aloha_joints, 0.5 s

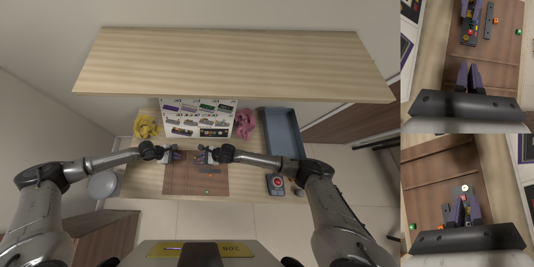R joints 40 34 -88 102 -125 35 -18, 368 -14 76, 6 65 -76, 100 -9 0, 15. L joints 44 49 -91 106 -97 32 -50, 363 128 99, -3 -67 -74, -100 3 0, 7. Torso joints 490. Base. Head 0 69. Camera 216 0 833, 36 0 -93, 0 -100 0
[0.773, 0.862, -1.580, 1.852, -1.689, 0.562, -0.869, 0.07, 0.692, 0.589, -1.532, 1.775, -2.184, 0.612, -0.322, 0.15, 0.490, 0.000, 0.000, 0.000, -0.001, 1.200]

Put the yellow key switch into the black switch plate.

[0.772, 0.863, -1.580, 1.852, -1.689, 0.562, -0.869, 0.09, 0.703, 0.561, -1.556, 1.762, -2.148, 0.618, -0.369, 0.10, 0.490, 0.000, 0.000, 0.000, -0.003, 1.200]
